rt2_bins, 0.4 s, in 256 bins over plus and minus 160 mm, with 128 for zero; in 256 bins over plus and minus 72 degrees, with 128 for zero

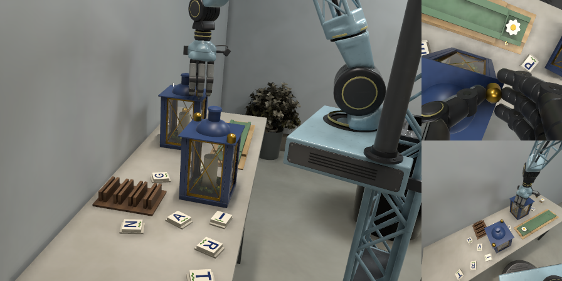R 610 -55 246, -3 4 -100, -56 83 5, 20, tips 0 -20 176, 30 16 177, 0 23 179, -30 16 177. Camera -131 1209 651, 44 -81 -38, -87 -50 7

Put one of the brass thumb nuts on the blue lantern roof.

0 128 128 126 128 128 128 245 128 128 128 128 128 128 128 128 128 128 128 128
